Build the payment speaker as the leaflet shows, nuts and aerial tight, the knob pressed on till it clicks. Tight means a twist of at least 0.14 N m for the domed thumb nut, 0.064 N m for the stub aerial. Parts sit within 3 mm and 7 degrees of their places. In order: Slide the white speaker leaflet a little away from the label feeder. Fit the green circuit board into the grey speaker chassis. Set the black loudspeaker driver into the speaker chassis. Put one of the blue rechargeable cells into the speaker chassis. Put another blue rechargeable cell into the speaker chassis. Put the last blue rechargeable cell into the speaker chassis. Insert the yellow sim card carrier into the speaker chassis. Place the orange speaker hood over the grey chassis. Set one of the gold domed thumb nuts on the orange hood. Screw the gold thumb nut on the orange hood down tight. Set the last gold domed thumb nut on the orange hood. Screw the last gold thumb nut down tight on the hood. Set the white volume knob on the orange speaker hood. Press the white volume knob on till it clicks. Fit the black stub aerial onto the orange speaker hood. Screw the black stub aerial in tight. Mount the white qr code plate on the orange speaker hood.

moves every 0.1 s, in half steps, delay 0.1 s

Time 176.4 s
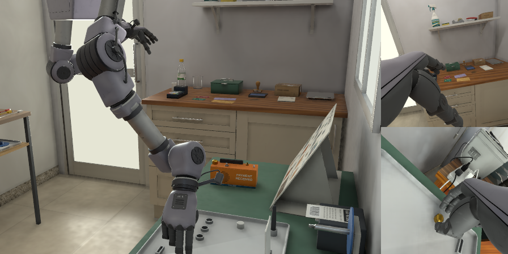C515 R497631450500600500485500401026t515527624i522567625m505567625r489540566l473538559e447521480 L451525711558577527487541410096t515513623i526394624m505393625r484394622l460398603e368544633

R497514500500500500500t500505500i500495500m500495500
R500504500t500504500i500495500m500495500
Rt500504500i500495500m500495500
Rt500499500i499494500m500495500
Rt501503499i500498499m500499499
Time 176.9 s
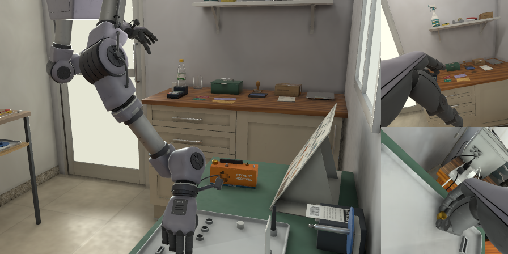C515 R497633450500600500485500401016t515530625i522561626m505560626r489540566l473538559e447523482 L451525711558577527487541410096t515513623i526394624m505393625r484394622l460398603e368544633

Rt501510497i500497498m500497498r500500498l500500499
Rt502517495i500496498m500496497r500500497l500500497
Ri499494498m500495498r500500497
R500496500i499492498m500494498r500500497l500500498
R504474504503496503500t501512496r500500497l500500498
